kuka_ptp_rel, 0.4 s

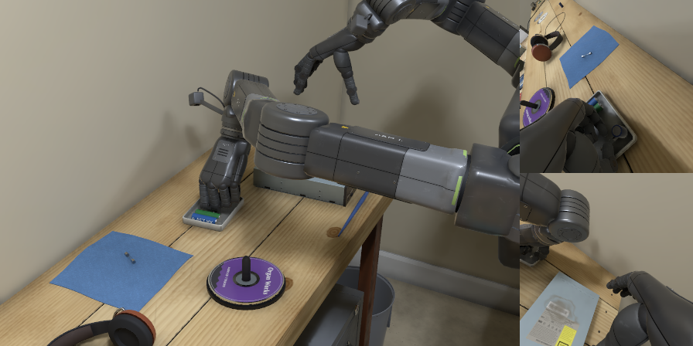R joints 115 39 -79 117 -106 95 -104, 479 -110 179, 0 0 -100, 100 0 0, 96, tips 15 -12 123, 21 106 124, 4 106 125, -13 107 122, -28 104 102. L joints 105 10 -103 65 84 -102 141, 596 100 2, -1 -18 -98, -2 -98 18, 3, tips 18 -34 106, 18 -59 107, 6 -44 74, -10 -40 66, -22 -39 60. Torso joints 183. Camera 29 1051 664, 40 -79 -47, -89 -46 1

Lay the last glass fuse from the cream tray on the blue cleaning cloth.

L: PTP_REL {A1 -0.04, A2 0.15, A3 0.00, A4 0.13, A5 -0.06, A6 0.05, A7 0.00}
L: GRIP(3.6)
L: SET_index({index_x 0.3, index_y -1.2, index_z 0.4})
